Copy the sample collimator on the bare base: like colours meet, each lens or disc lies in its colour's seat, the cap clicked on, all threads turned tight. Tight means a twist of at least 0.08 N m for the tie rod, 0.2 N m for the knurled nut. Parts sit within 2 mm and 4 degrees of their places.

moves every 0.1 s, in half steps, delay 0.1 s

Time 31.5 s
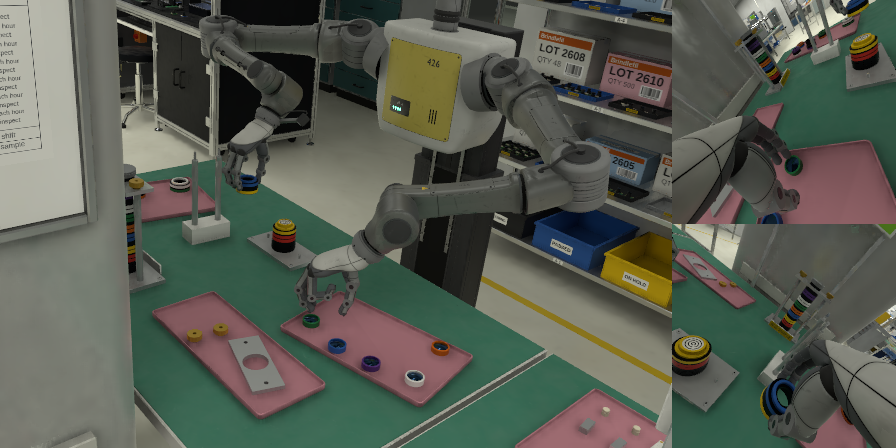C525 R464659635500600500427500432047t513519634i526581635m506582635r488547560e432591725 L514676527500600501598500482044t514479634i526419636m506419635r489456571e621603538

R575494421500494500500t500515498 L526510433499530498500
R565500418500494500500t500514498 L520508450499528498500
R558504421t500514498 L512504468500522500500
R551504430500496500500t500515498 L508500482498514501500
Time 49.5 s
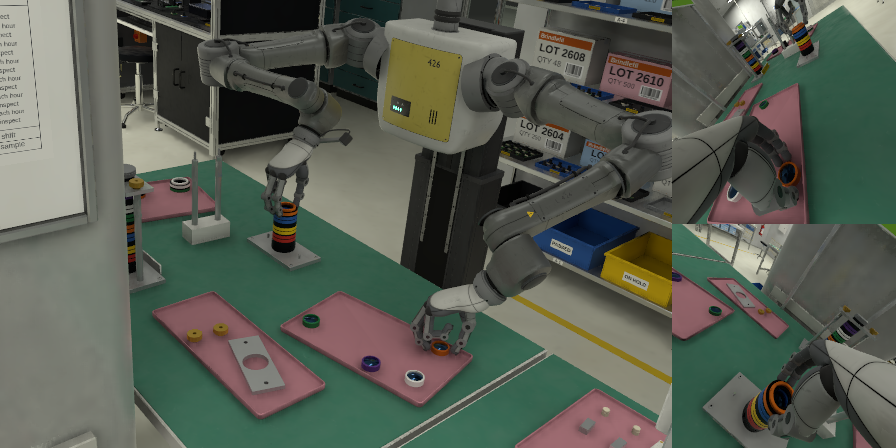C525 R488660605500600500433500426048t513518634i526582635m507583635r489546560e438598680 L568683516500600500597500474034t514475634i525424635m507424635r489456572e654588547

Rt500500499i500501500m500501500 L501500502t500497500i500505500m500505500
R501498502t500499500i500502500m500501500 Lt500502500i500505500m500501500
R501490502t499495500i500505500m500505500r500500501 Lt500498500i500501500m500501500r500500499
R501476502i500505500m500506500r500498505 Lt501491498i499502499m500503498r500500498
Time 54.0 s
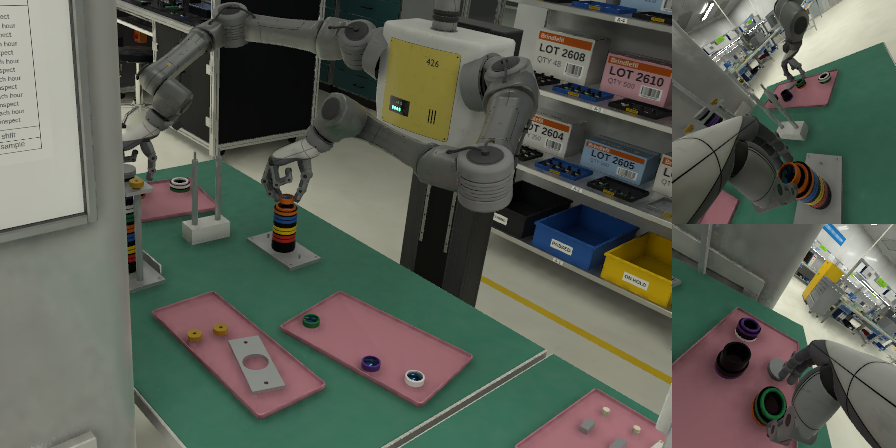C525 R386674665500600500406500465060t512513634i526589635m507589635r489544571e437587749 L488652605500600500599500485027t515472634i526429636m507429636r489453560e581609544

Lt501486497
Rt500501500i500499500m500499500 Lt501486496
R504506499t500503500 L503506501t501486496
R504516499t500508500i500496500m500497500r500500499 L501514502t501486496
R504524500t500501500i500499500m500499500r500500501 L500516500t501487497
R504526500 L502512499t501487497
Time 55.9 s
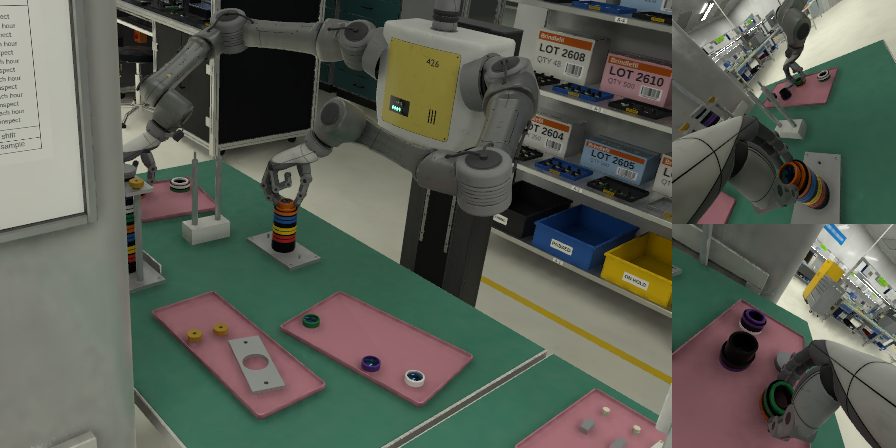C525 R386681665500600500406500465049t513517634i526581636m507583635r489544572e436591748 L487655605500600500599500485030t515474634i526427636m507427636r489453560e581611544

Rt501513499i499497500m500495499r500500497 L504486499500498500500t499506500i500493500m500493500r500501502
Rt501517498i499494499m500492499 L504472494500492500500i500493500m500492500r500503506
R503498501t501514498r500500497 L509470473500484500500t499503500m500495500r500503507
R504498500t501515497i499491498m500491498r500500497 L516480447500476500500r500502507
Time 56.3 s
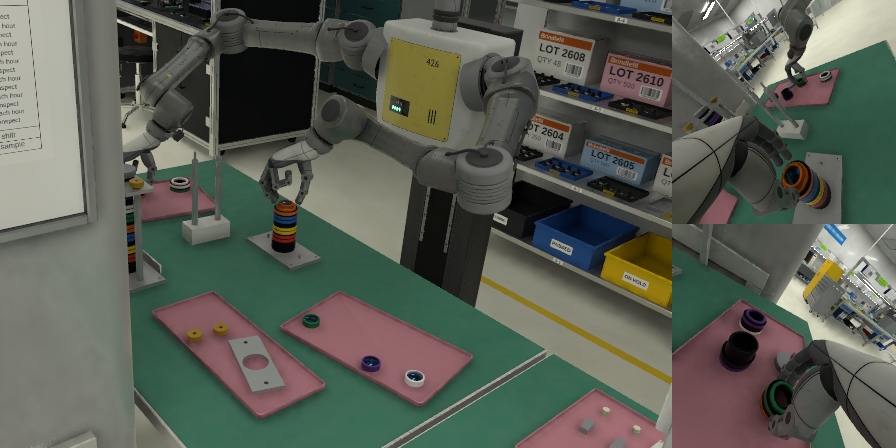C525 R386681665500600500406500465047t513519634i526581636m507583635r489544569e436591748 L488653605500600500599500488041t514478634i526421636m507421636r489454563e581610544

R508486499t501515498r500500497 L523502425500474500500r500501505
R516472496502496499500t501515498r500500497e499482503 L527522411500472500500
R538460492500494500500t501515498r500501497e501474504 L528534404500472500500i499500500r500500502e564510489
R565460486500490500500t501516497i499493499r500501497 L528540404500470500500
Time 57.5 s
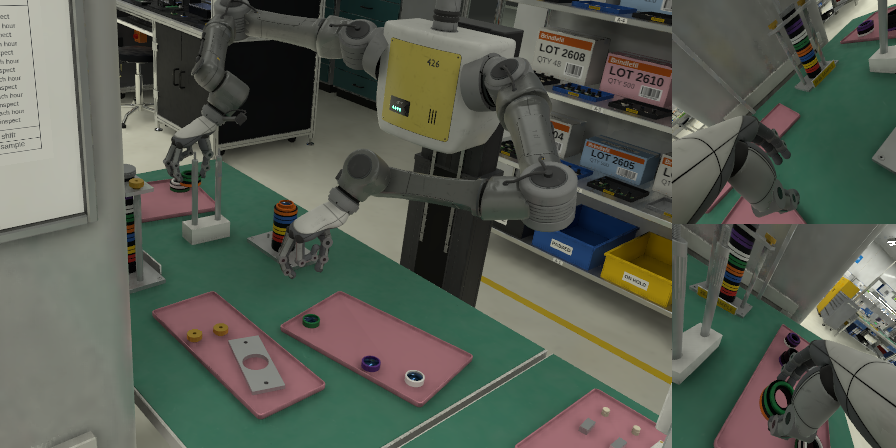C525 R427665655499600500413499451047t513518634i526580635m507582635r489546560e437583749 L501670550500600501589500546043t514479634i525419636m507419636r489457571e611615541

R608468458501488497500t501515498 L518530429498472501500
R605468450499488498500t501515498 L517524442498472501500
R600466441499488498500t501515498 L512518459498476501500
R593466433502490499500t501516498e480518388 L510512475500482500500
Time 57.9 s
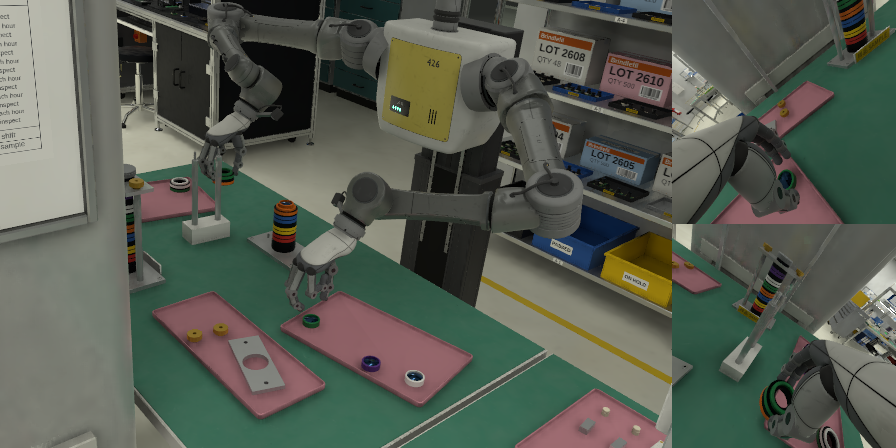C525 R448659647499600500417499444047t513518634i526580635m507582635r489546560e434586738 L505677535500600500578500563043t514479634i525419636m507419636r489457571e614619542

R585468425502490499500t501516498e486516377 L504504488500490500500
R581468419500488500500t500516497e496512374
R577468416500488500500t500516497
R574468417500488500500t500516497 L503496501498500501500
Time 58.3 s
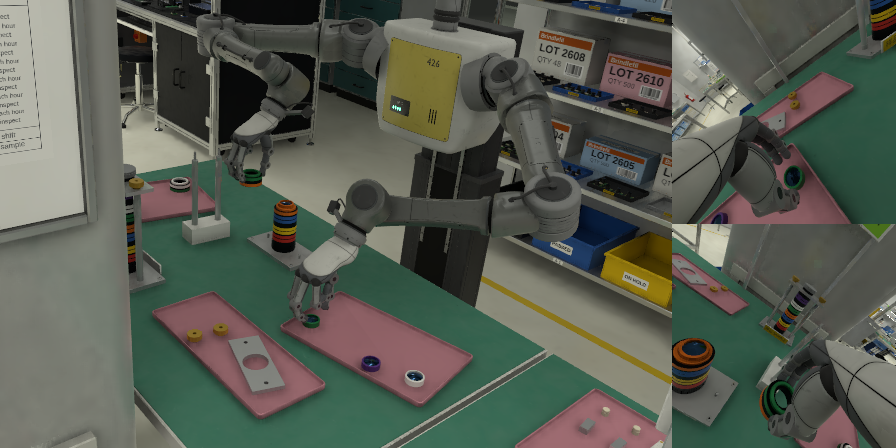C525 R466652631500600500422500437047t513518634i526580635m507582635r489546560e431589714 L506679531500600501572499570043t514479634i525419636m507419636r489457571e614620543

R570470418499488498500t500515498
R566474424499488498500t500515498
R557484434498490501500t500515498
R546496446498490501500t500516497
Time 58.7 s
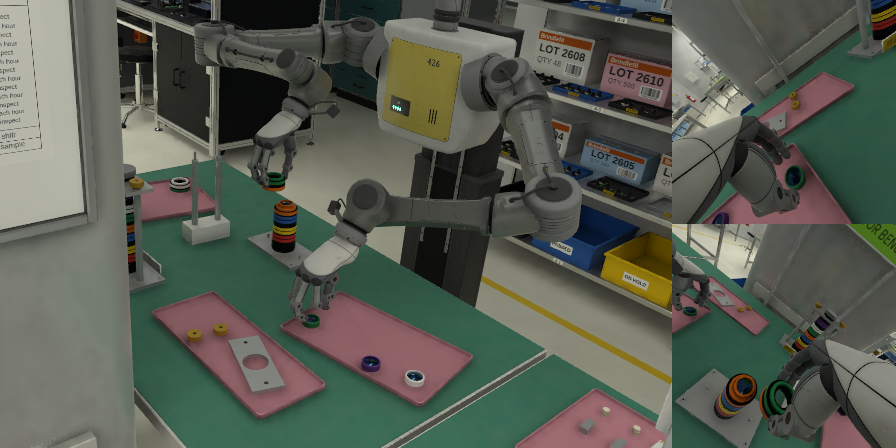C525 R481646614500600501428500431047t513518634i526580635m507582635r489546560e434589689 L507679531500600500572500570043t514479634i525419636m507419636r489457571e614620543

R530506465500490500500t500516497
R515512484499492498500t500516497 L500498504
R507510495497496499500t500515498
R501504502t500515498
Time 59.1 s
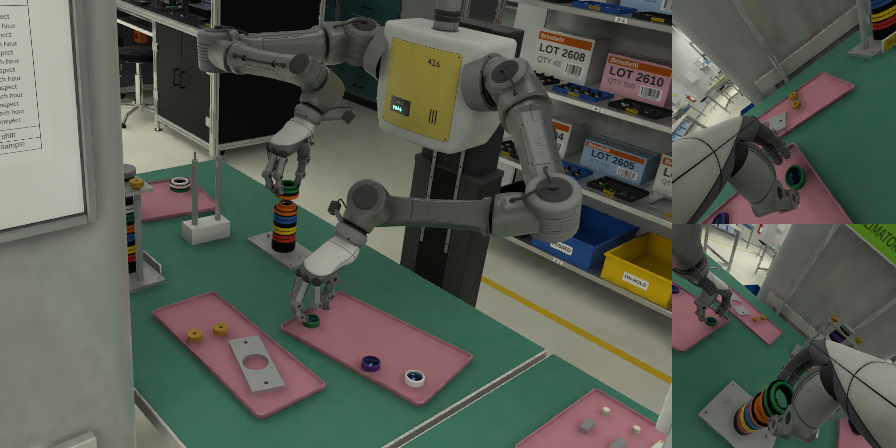C525 R488647605500600501432501426047t513519634i526580635m507582635r489546560e438591679 L507679531500600500572500570043t514479634i525419636m507419636r489457571e614620543

Rt500515498
Rt500516497
Rt500516497
Rt500516497
Rt500515498
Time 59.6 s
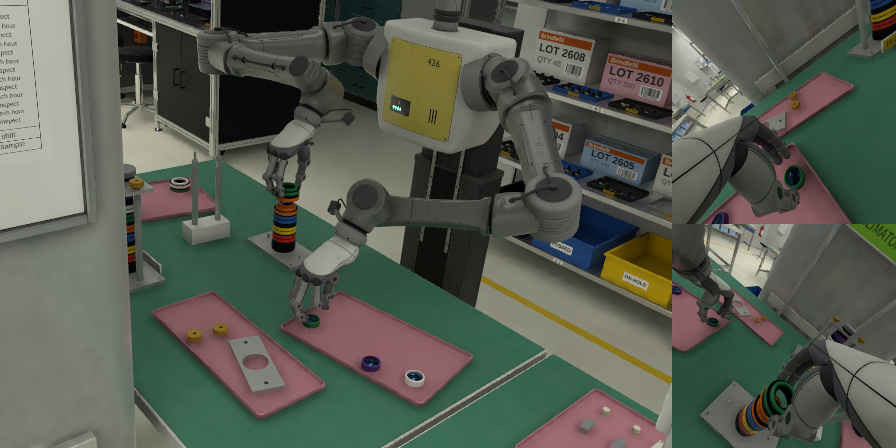C525 R488648605500600500433500426047t513518634i526580635m507582635r489546560e438591679 L506679531500600500572500570043t514479634i525419636m507419636r489457571e614620543

Rt500515498
Rt500515498
Rt500516497
R500500504t500516497
Rt500516497 L497496503
R500500504t500515498
Rt500515498 L500498504
Rt500515498
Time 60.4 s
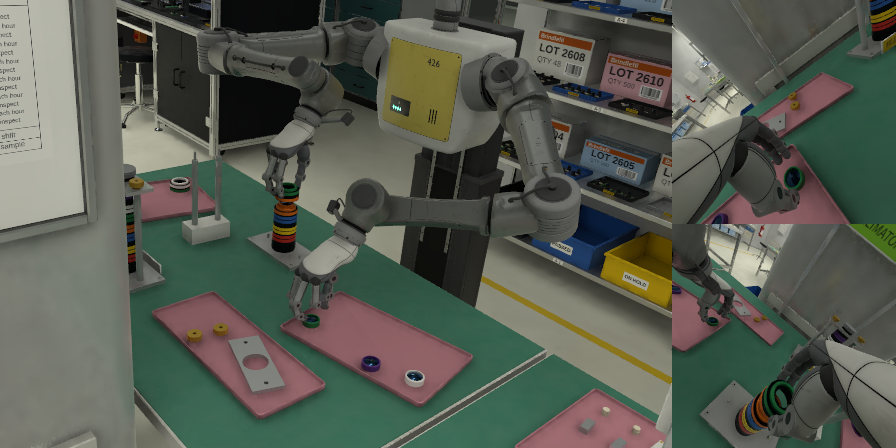C525 R488648605500600500433500426047t513518634i526580635m507582635r489546560e438591680 L506678531500600500572500570043t514479634i525419636m507419636r489457571e614620543

Rt500516497i500493499
R501502502t500516497 L501502502m500501500
R501512502t500516497 L500514500t500495500i500503500m500503499r500500499
R499520503t500515498i499493499 L502524499t500499500i500501500m500502500r499500500
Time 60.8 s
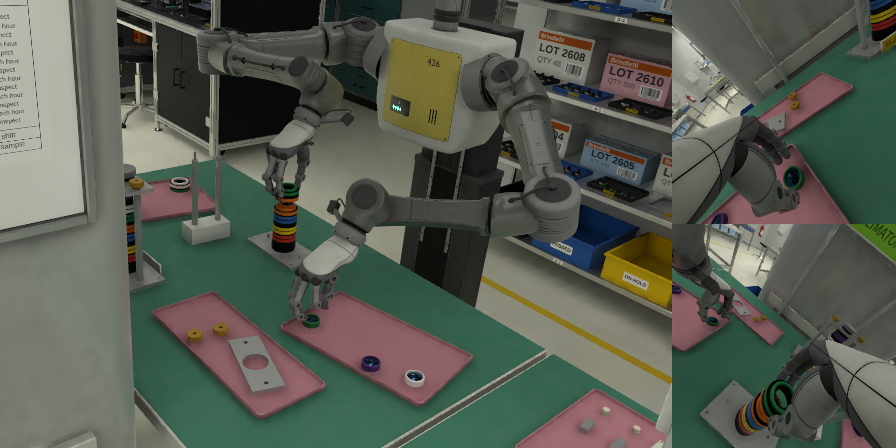C525 R488648605500600500433500426047t513519634i526580635m507582635r489546560e438592680 L506679531500600500572500570043t514479634i525419636m507419636r489457571e614621543

R499524503t500515498 L503522501t500498500i500502500m500502500r499500500
R501520502t500515498 L501512504t500501500m499500500r500500501
R501514502t500516497 L501504502m500499500
R501508502t500516497 Lm500499500
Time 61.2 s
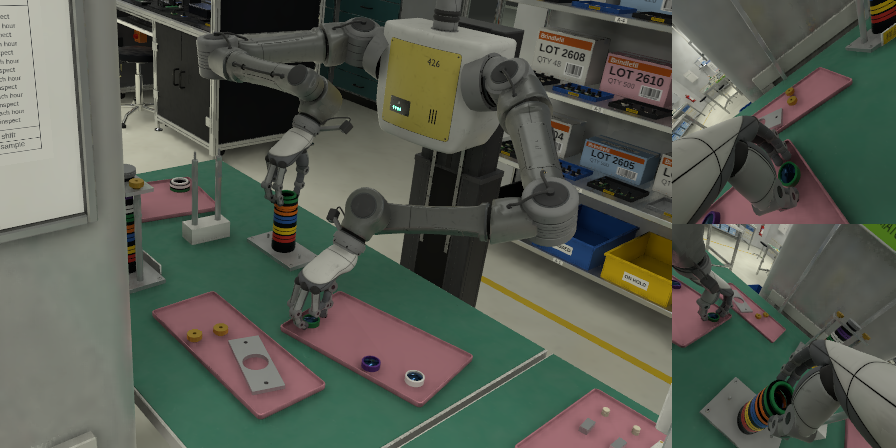C525 R487653605500600500433500426047t513518634i526580635m507582635r489546560e438594680 L506683531500600500572500570039t514477634i525422636m507422636r489457571e614623544

Rt500516497 Li500499500
Rt500515498
Rt500515498
Rt500515498
Rt500516497
Rt500516497
Rt500510499i499496500m500495499 Lt500497500i500503500m500503500
R501498502t500501500i500499500m500499500 Lt501495500i500505500m500505500
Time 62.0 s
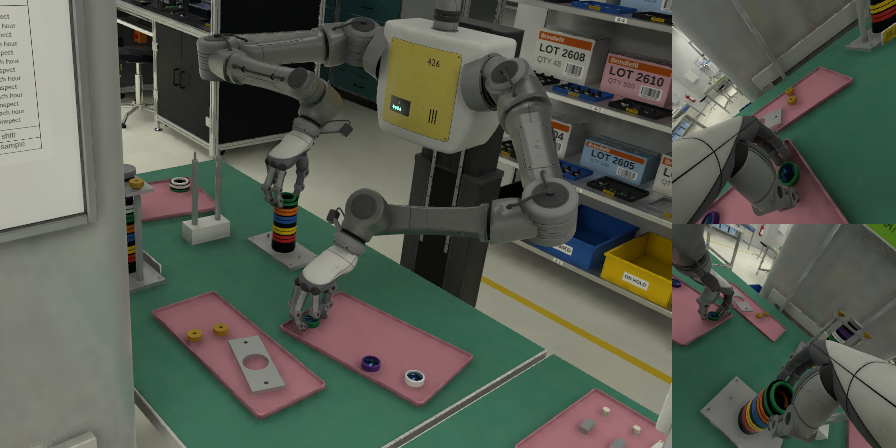C525 R487654605500600500433500426047t513518634i526580635m507582635r489546560e438595680 L506684531500600500572500570040t514477634i525421636m507421635r489457572e614623544

Rt500499500i500501500m500501500 L501500502i500505500m500505500
Lt501496500i500505500m500505500
Rt500499500i500501500m500501500 Lt501496500i500505500m500505500
Ri500501500m500501500 Lt500499500i500501500m500501500
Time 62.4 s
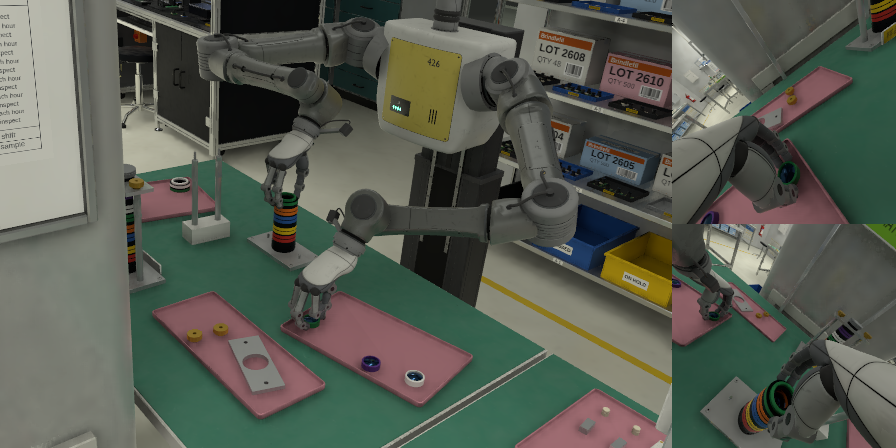C525 R487654605500600500433500426050t513516634i526581636m507583635r489546560e438595680 L506684531500600500572500570030t515473634i525426636m507426636r489457572e614623544

R501492502t499496500i500504500m500504500 Lt500494499i500503499m500502499r500500499
R501478502t499496500i500507500m500505500r500498505 Lt501488497i499505498m500505498r500500497
R497464510500502500500t500497500r500497507 Lt501485496i499507498m500506497
R486452525500506500500i499503500r500498508 Lt501486496r500500497
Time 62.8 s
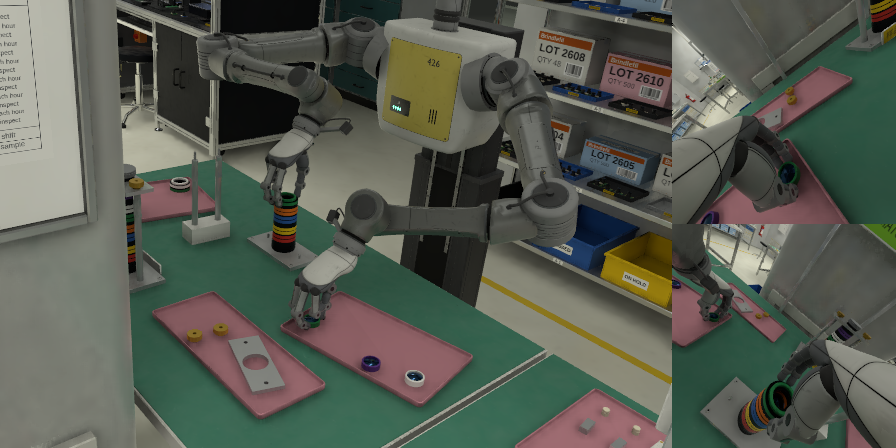C525 R487653605500600500433500426057t512513634i526585636m507587635r489546561e438594680 L506684531500600500572500570028t515472634i525428635m507428635r489457571e614623544

R472458545500508500500r500499506 L500490504t501486497i499508499m500507498r500500497
R456482565500508500500r500500504e476490573 L500476506500502500500t501486497i499508498r500500497e495480491
R445508582500510500500 L497458514t501486497r500500497
R439524589500510500500t500501500r500500501 L491444533500504500500t501486497r500499497
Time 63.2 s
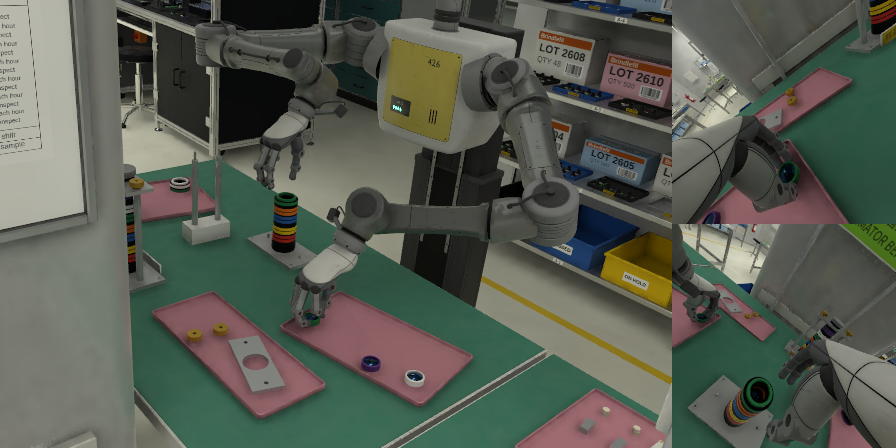C525 R482645613500600500429500429060t512512634i526588636m507589635r489543570e435589689 L506682531500600500572500569027t515471634i525428636m507428635r489457566e614622543

R441530588501510502500r500500501 L485436557500504500500t501485496r500499497
R443530587503510501500 L483438579500504500500t501485496r500499497
R442530586502510499500 L477444592500504500500t501485496r500499497
R439530583500510500500 L475450599499506498500t501486496
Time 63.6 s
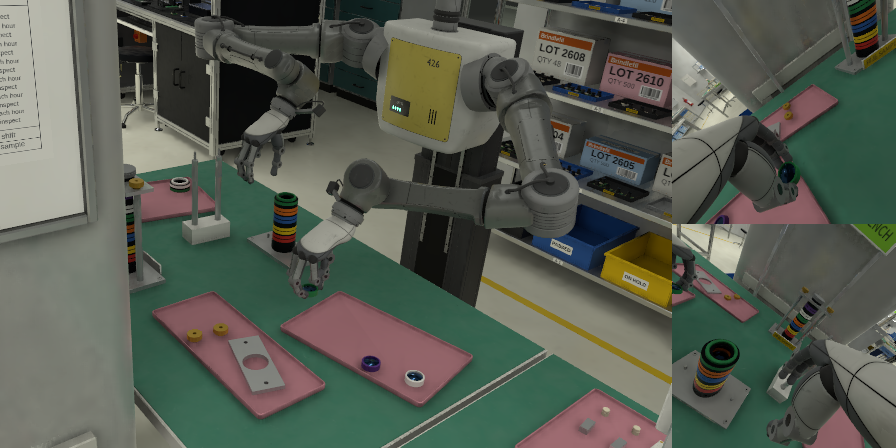C525 R470651631500600500424500435060t512513634i525588636m507589635r489543571e431589712 L504670542499600500574501568027t515472634i525428635m507428635r489455563e611618542

R436530581500510500500 L475454603501506497500t501486496r500499499e439496502
R436530579500510500500 L475454603502504499500t501486496r500499499e433492504
R432530576500510500500 L476454603500504500500t501486497
R429530573500510500500 L476454601500506500500t501486497
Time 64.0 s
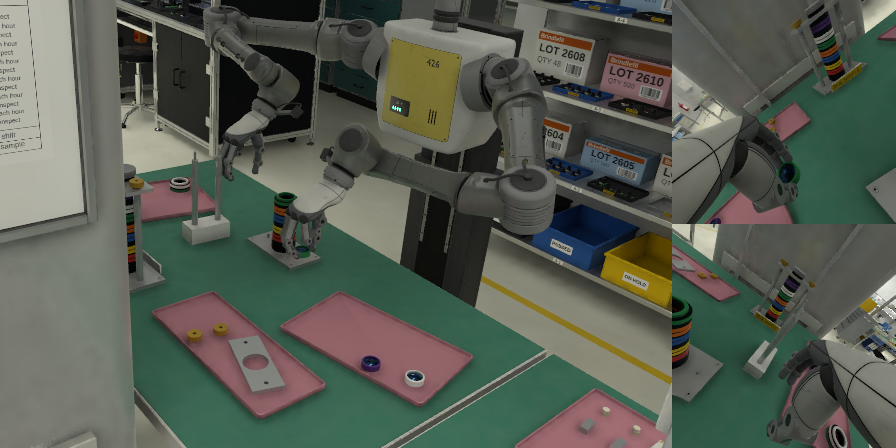C525 R456658648500600500420500440060t512513634i525589636m507589635r489543571e433586736 L498660563500600500576500565027t515472634i525428635m507428635r489454561e600617542

R426530570501510502500 L476454601t501486497
R422530565501510502500 L476454601502504499500t501485496
R421530562500510500500 L477456598502506499500t501485496
R420530560500510500500 L479458593499506498500t501485496e414484528
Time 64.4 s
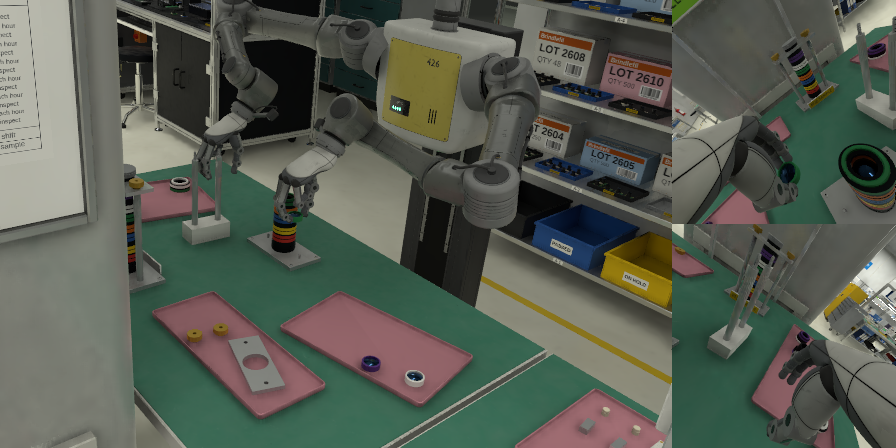C525 R440665663500600500416500446060t512513634i525588636m507589635r489543571e439580754 L493651584499600500578501563027t515472634i525428635m507428635r489454560e583617546

R421528557500510500500 L482466584499504498500t501486496e422484527
R424526554498510501500 L484478572500504500500t501486496e435486526
R432522547499510503500 L490496553502506499500t501486497e459484515
R444518540501510502500 L496508529t501486497e479480506
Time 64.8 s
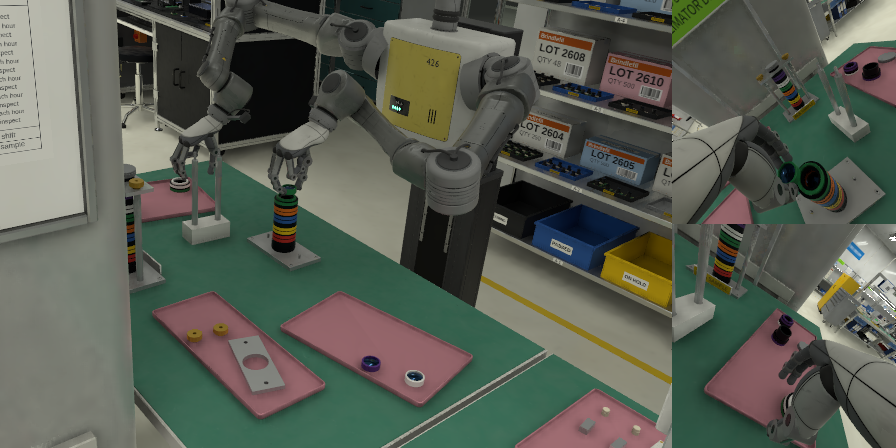C525 R423671675501600500412501452059t512513634i525589636m507589635r489543571e444577763 L488644602500600500580500560027t515472634i525428635m507428635r489454560e567615552

R457514529501510502500 L500514513t501486497e495488498
R471508519501508502500 Lt501485496
R483504513 Lt501485496
R494500507500502500500 Lt501485496
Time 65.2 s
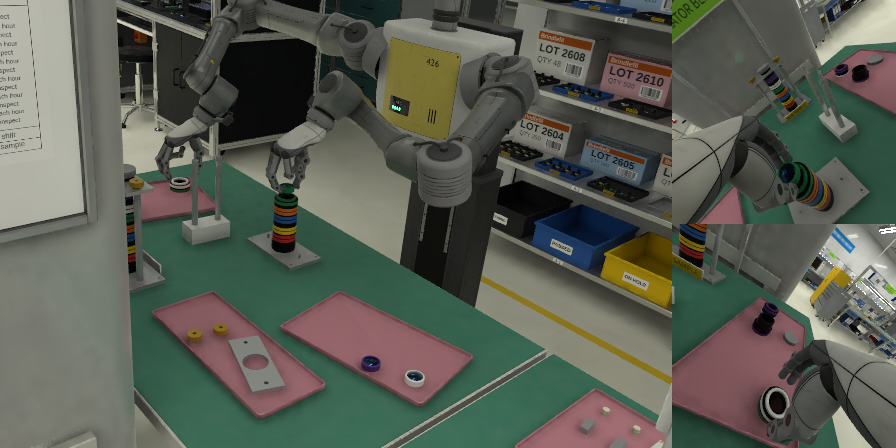C525 R413675682500600500409500458059t512513634i525589636m507589635r489543571e445576765 L487646606500600500581500558027t515472634i525428635m507428635r489454560e564612552

Lt501486497
Lt501486497
Lt501486496
Lt501485496
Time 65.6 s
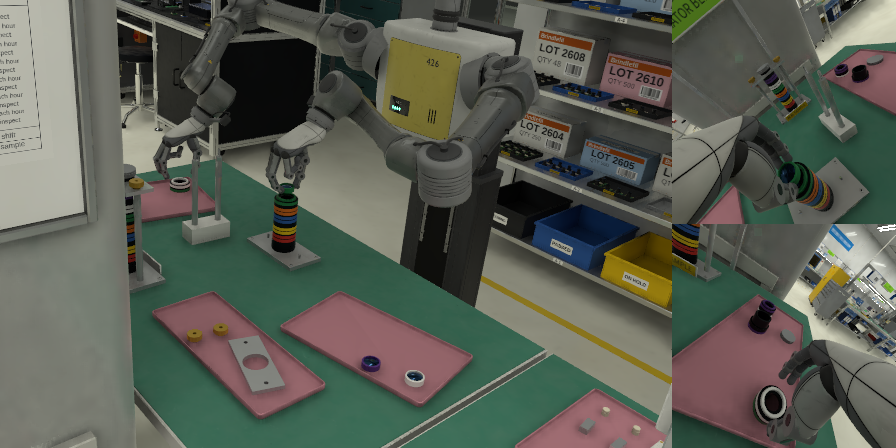C525 R412675683500600500409500459059t512513634i525589636m507589635r489543571e445576766 L487646606500600500581500558027t515472634i525428635m507428635r489454560e564612552

Lt501485496
Lt501486497
Lt501486497
Lt501486496
Lt501485496
R506496498 L506500498t501485496
Lt501486497
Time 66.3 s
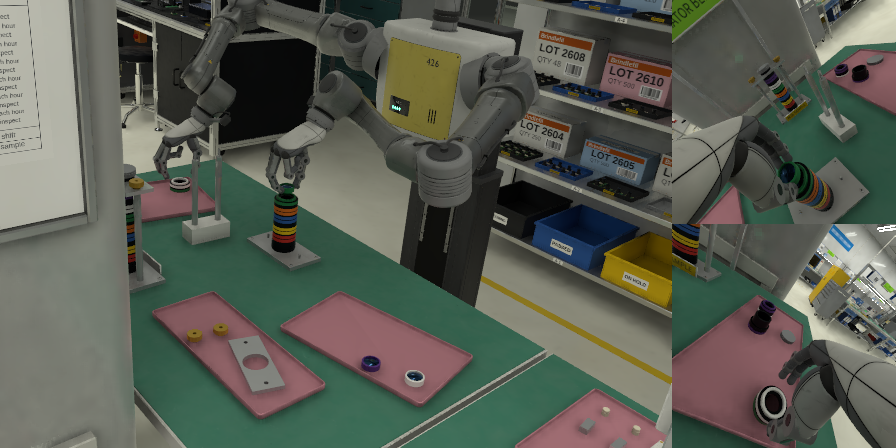C525 R412675683500600500409500459059t512513634i525589636m507589635r489543571e445576766 L487646606500600500581500558027t515472634i525428635m507428635r489454560e564612552

Lt501486497
R504498499 Lt501486497
Lt501485496
Rt500501500i500499500m500499500 Lt501485496
R503512501t500503500m500498500 L502504499t501485496
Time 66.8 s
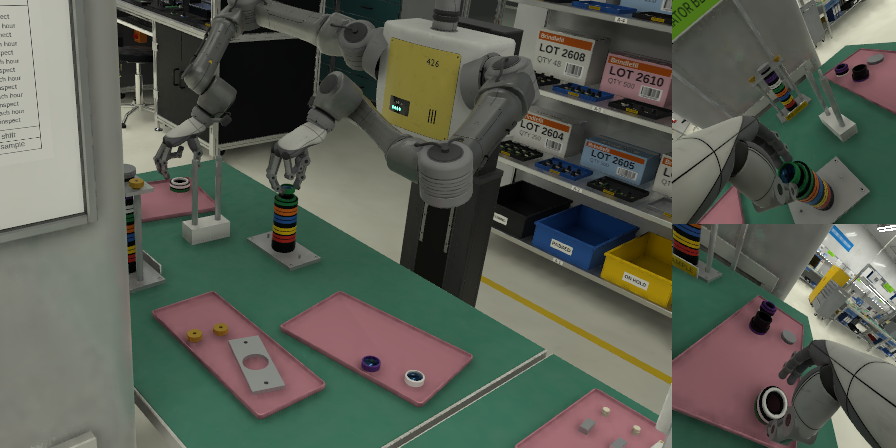C525 R412675682500600500409500459059t512513634i525589636m507589635r489543571e445576765 L488647605500600500581500558027t515472634i525428635m507428635r489454560e565612552

R500528500t500501500m500499500 L502514499t501486496
R500532500 L502516499t501486496
R500522500 L502510499t501486496
R503510501 Lt501486497
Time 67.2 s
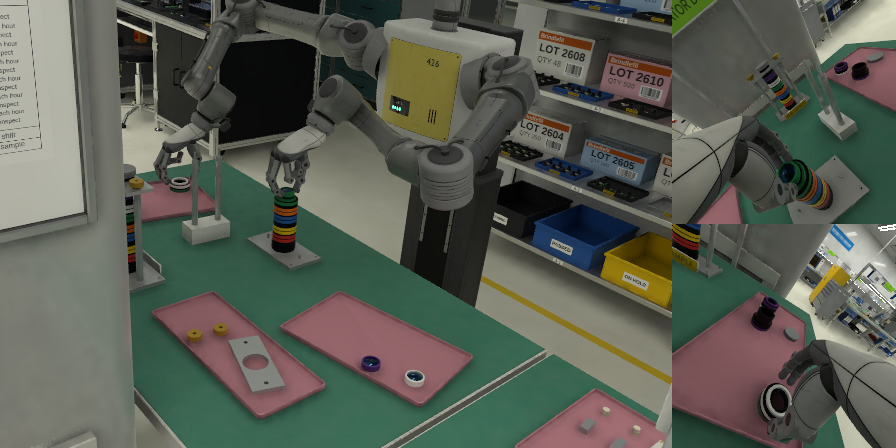C525 R412680682500600500409500459057t513515634i525588636m507587635r489543571e444579764 L488649605500600500581499558027t515472634i525428635m507428635r489454560e565613552

Lt501486497
L504498500t501485497
Lt501485497i499507499
Lt501485497
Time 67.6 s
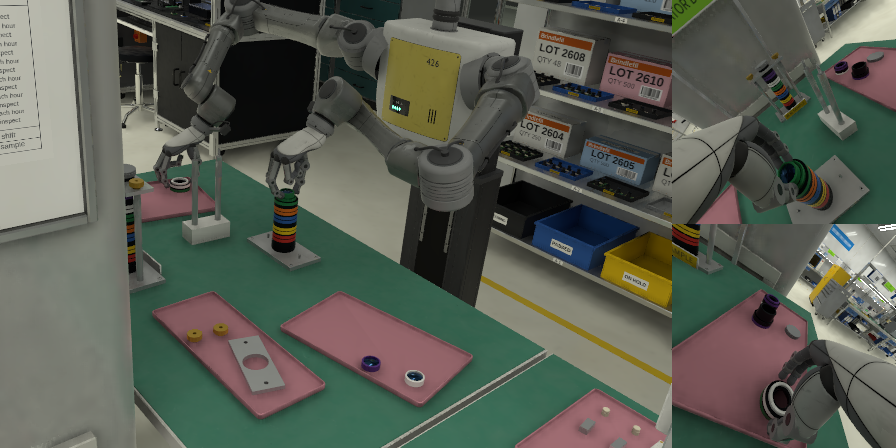C525 R412682682500600500409500459057t513514634i525588636m507588635r489543571e444580764 L488649605500600500581500558027t515472634i525428635m507428635r489454560e565614552

Lt501485496
Rt500501500i500499500m500499500 Lt501488497i499506498m499506498
Rt501504500i500496500m500495500 Lt500495499i500503499m500503499
R504500500i500495500 L502496499t500501500i500499500m501500500
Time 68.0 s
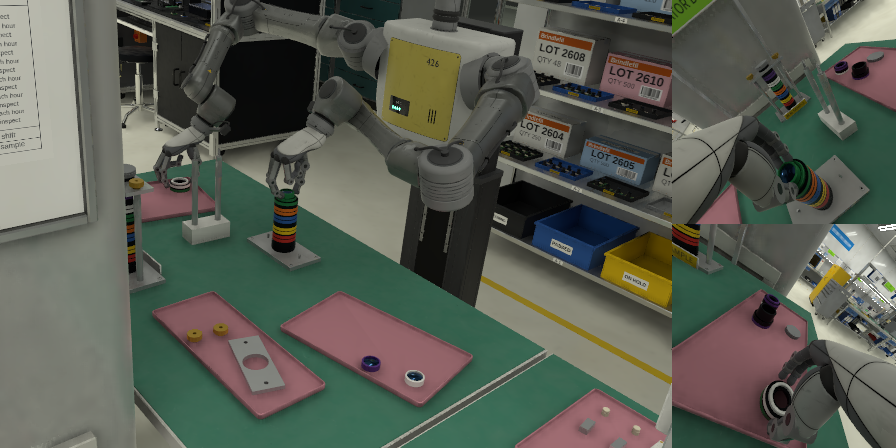C525 R412682682500600500409500459057t513515634i525588636m507587635r489543571e444580764 L488649605500600500581500558027t515472634i525428636m507428635r489454560e565614552

Rt501504500i500495500m500495500 Lm500499500
Rt500499500i500495500m500499500 Li500499500m500499500
R502498499t500499500i500495500 Lt500501500i500499500m500499500
Rt500503500i500499500m500498500 Lt500502500i500497500m500498500
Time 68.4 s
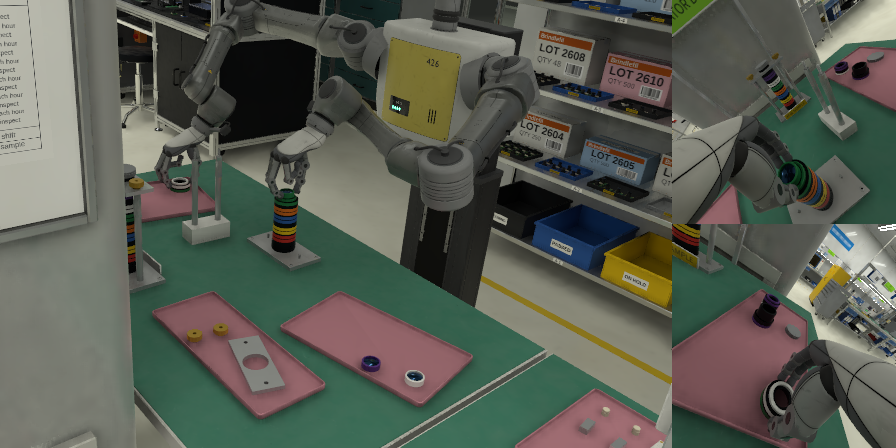C525 R412682682500600500409500459050t513517634i526582636m507583636r489543571e444580764 L488649605500600500581500558030t515474634i526426636m507427636r489454560e565614552

Rt501511499i500498499m500496499r500500498 L507488495t499506500i500494500m500494500r500501502
Rt501516498i499496499m500493498r500500497 L511478489i500493500m500493500r500501506
Rt501516498i499494499r500500497 L522484468i500496500r500503507
Rt501515498i499492499m500492498r500500497 L536498442r500502507
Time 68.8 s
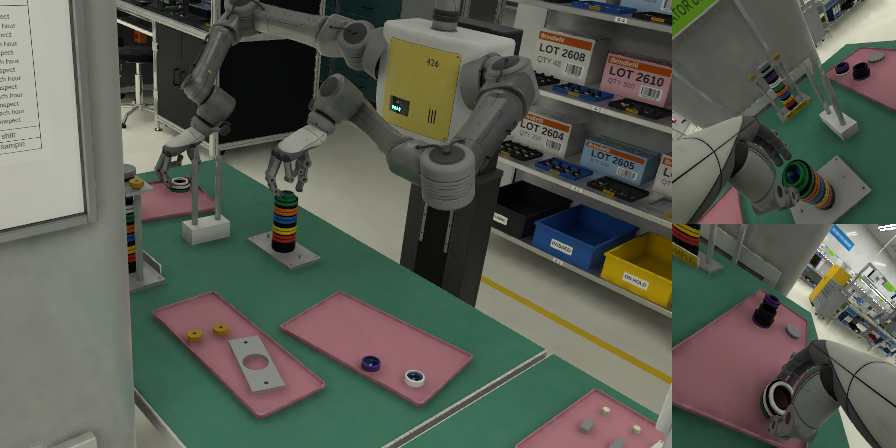C525 R412682682500600500409500459048t513518634i526582635m507582635r489543570e444580764 L488647604500600500581499558041t514478634i526421636m507421636r489455562e566612552

R506486498500498500500t501515498r500500497 L550512422r500501505e590496460
R511470494t501515497r500500497 L556522411e605496461
R525458482499494503500t501515497r500501497 L557526406r500500502e615494464
R546454468501492502500t501515497r500501497 L557526406e614494473
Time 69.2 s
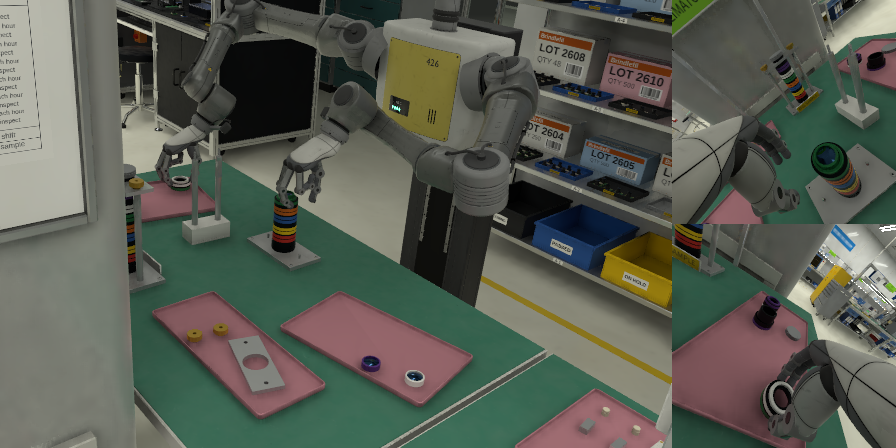C525 R413679682500600500409500458047t513518634i526581635m507582635r489543566e444579764 L497649589500600500581500558044t514480634i526419636m507419636r489457570e583612544

R562454454500490500500t501515498r500501497 L557526406e612492480
R573454443499490498500t501515498r500501497 L557528406e608490487
R578456439500490500500t501515498 L557528406e606486492
R579454438500490500500t501515498r500501499 L557526406e599480497
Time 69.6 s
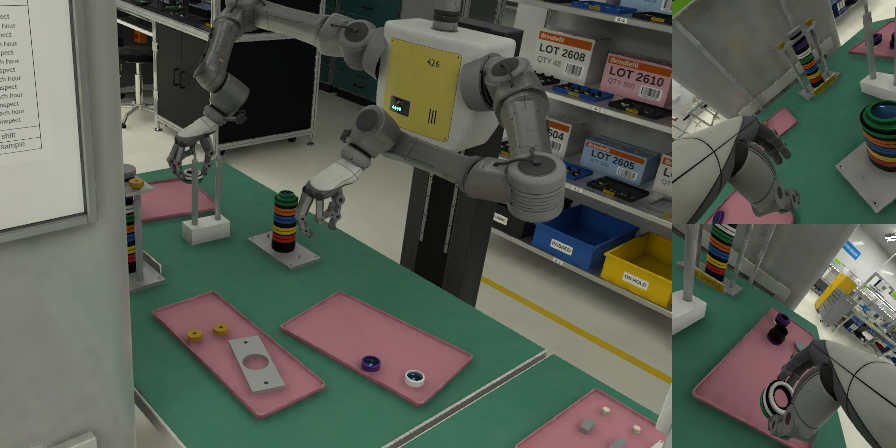C525 R424670673500600500412500452047t513518634i526581635m507582635r489545562e443577762 L508655570500600500581499558044t514480634i526419636m507419636r489457571e607610539

R579456438502490499500t501515498r500501499 L557526406e592480502
R578456439502492499500t501515498r500501499 L558526408e588478506
R578456439500492500500t501515498 L558528408e578478509
R578458441500490500500t501515498 L557528406e570476510
